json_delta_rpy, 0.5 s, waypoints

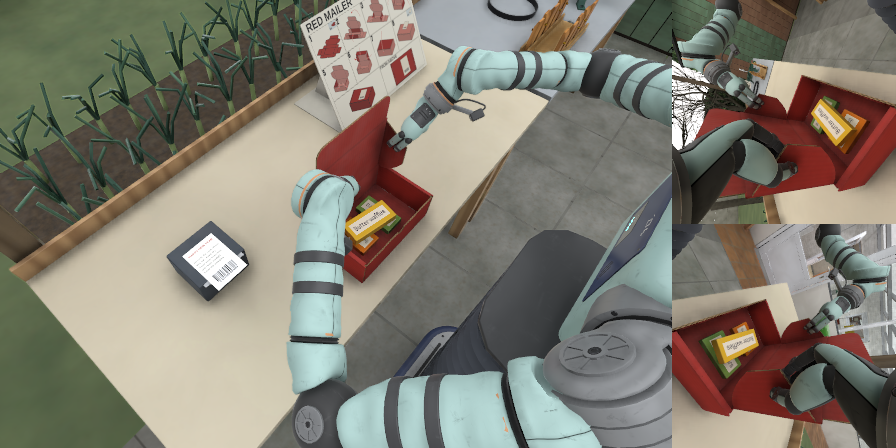R 496 -104 187, 42 0 -91, -1 100 0, 0, tips 13 33 103, 17 45 103, 3 43 104. L 495 105 187, 42 0 -91, 0 100 0, 0, tips 13 -35 103, 17 -46 104, 3 -45 103. Base. Camera 197 457 829, 34 -42 -84, -75 -66 3

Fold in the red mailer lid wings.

{"right": {"position": {"x": -11.6, "y": -0.9, "z": -10.6}, "rotation": {"roll": 0.1, "pitch": -4.6, "yaw": 0.0}, "thumb": {"thumb_x": 1.0, "thumb_y": 15.0, "thumb_z": -6.0}, "index": {"index_x": -0.5, "index_y": -7.1, "index_z": -3.0}, "middle": {"middle_x": 0.9, "middle_y": -8.1, "middle_z": -3.9}}, "left": {"position": {"x": -11.8, "y": 0.1, "z": -11.7}, "rotation": {"roll": 0.1, "pitch": -4.6, "yaw": 0.0}, "thumb": {"thumb_x": 1.3, "thumb_y": -14.8, "thumb_z": -6.3}, "index": {"index_x": 0.3, "index_y": 9.1, "index_z": -3.6}, "middle": {"middle_x": 0.2, "middle_y": 1.8, "middle_z": -1.1}}, "base": {"forward": -0.1, "left": -0.2, "turn_left": 0.0}}
